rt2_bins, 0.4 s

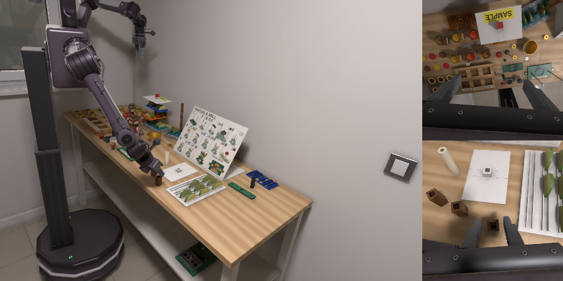R 331 -515 73, 55 28 -79, 46 -89 0, 37. L 444 199 494, 0 0 -100, 0 -100 0, 110. Base. Camera -32 -1524 721, 49 78 -40, 87 -49 10

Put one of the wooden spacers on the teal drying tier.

0 128 128 108 128 128 126 168 128 128 128 128 128 128 0 128 128 128
